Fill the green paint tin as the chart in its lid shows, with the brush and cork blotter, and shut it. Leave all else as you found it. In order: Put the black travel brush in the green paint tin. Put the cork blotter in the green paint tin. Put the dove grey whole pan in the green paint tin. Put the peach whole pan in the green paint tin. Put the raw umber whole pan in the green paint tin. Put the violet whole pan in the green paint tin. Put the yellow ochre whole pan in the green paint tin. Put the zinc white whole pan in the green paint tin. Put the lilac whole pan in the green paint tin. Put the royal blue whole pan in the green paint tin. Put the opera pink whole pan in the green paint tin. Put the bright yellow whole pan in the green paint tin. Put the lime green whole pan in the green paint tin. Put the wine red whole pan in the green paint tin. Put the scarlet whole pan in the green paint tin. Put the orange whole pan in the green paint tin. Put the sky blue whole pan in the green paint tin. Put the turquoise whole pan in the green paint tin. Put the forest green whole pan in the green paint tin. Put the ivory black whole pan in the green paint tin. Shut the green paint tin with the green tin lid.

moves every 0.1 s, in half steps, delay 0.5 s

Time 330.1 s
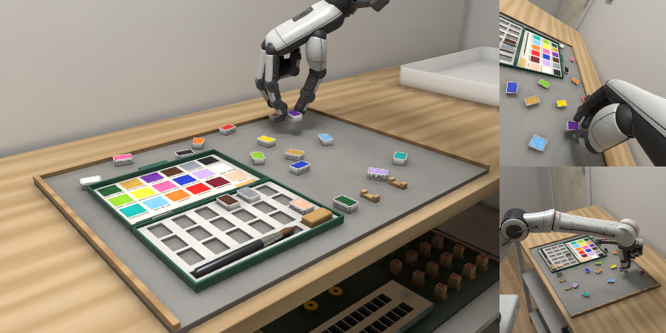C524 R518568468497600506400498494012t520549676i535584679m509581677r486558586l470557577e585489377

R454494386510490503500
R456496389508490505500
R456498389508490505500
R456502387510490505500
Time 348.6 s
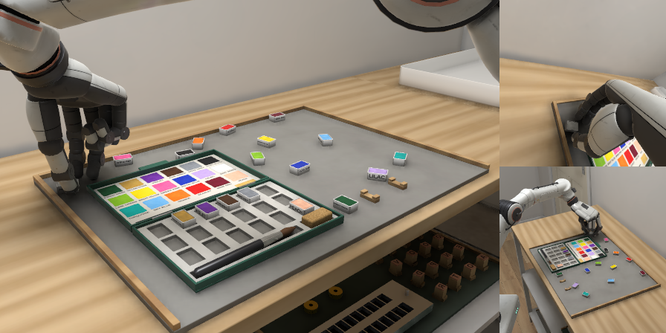C524 R436577411500600502512498599026t521543676i534590678m509590677r486557593l470556584e536502345

Rt501505499m500499499r500500496l500500497
R502494498i499499499l501500496
R502488500t501506499i500497500m500499500r500500496
R502478500t500504499i500496499r500500496l501501496
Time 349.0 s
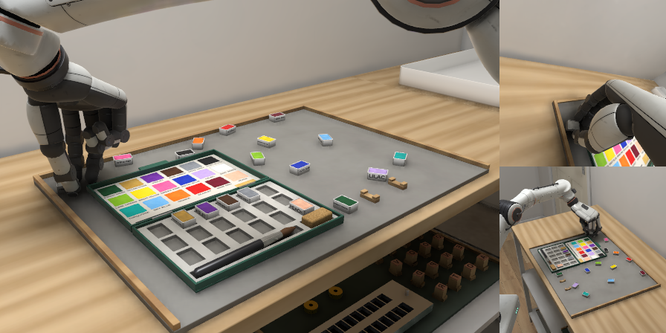C524 R436577411500600502512498599016t521548677i534585678m509585678r486557594l470556585e535503345

R506472499500498500500r500500496
R522466496502486498500i499495498m500499500r500501496l500501497
R542466494501470494500t501504499l500501497
R559470491501456492500
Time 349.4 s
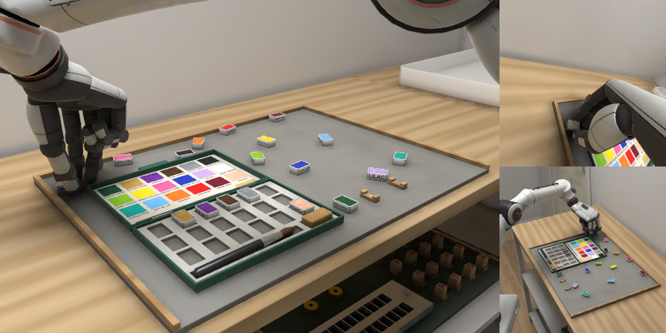C524 R436577411500600502512498599014t521549676i534586678m509584677r486557591l470556582e535503345

R571478488501448492500i499496499r499502498
R579484485503442492500
R583486487505440492500
R583490487505438492500
